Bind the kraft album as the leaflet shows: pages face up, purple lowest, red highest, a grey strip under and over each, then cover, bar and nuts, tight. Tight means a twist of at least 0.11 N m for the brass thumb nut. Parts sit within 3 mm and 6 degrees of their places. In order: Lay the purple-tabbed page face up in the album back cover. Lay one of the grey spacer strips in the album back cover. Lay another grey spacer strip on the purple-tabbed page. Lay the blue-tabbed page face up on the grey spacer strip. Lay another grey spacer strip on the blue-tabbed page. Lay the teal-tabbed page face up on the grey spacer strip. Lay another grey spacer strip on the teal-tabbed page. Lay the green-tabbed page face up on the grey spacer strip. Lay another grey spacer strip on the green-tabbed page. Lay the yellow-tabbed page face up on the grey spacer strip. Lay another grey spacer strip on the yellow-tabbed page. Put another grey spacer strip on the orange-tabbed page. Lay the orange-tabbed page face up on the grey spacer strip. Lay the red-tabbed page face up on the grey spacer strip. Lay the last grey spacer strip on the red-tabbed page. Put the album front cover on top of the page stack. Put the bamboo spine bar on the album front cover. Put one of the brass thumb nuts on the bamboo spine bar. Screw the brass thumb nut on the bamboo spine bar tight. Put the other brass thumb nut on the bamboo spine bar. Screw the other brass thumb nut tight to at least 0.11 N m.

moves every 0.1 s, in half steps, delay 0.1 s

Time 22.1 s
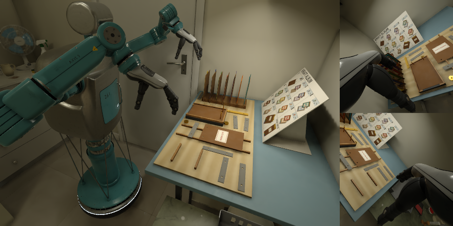C531 R486563365500600500599500485096t515488623i521606624m504606625e411545325 L521551476500600500401500515096t515512623i521394624m504394625e479532544

Re482470500 Le492480507
Re485474499 Le492482507
Re487476500 Le492480507
Re489476499 Le492484503
Re488476501 Le492482503
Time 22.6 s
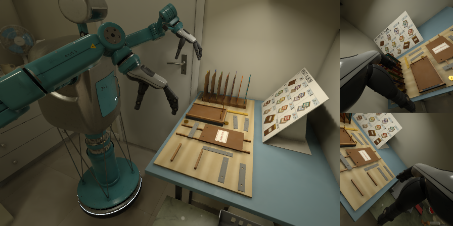C531 R486563365500600500599500485096t515488623i521606624m504606625e407538325 L521551476500600500401500515096t515512623i521394624m504394625e477527546

Re488470501 Le491478504
Re487466500 Le490474506
Re488470501 L500500500e491480504
Re490470502 Le491478504
Re490466502 Le491474504
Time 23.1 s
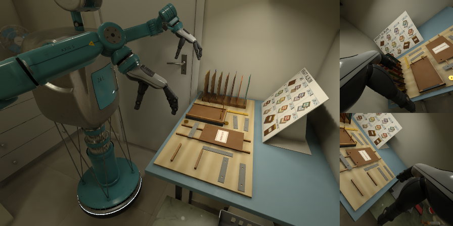C531 R486563365500600500599500485096t515488623i521606624m504606625e404530325 L521551476500600500401500515096t515512623i521394624m504394625e475521547

Re490468502 Le491476504
Re492468503 Le492478503
R500498500e492464503 L500500500e491474504
Re492462503 Le492472503
Re495464502 Le492474503
